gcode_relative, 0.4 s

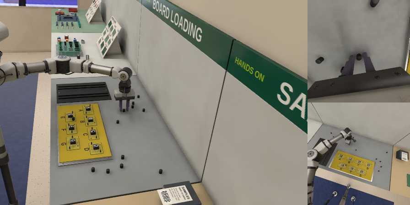R 701 -480 868, 0 0 -100, -73 69 0, 27. Base. Camera -517 -1285 1729, 78 39 -48, 49 -87 9

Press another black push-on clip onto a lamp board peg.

G91 G1 X0.1 Y0.1 Z0.8 A0.0 B0.0 C0.0 S0.5
